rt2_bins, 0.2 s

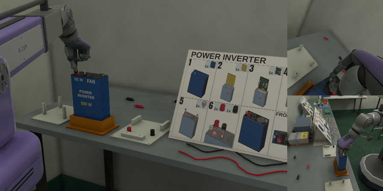R 784 47 212, 0 -1 -100, 100 -10 0, 0, tips 12 39 122, 21 59 122, 6 35 80, -8 30 74, -18 32 64. Base. Camera -546 -453 535, 94 18 -29, 18 -98 -2

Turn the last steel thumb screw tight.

0 128 128 128 128 128 128 254 129 129 127 126 127 128 128 128 128 128 128 128 128 128 128 128 128 128
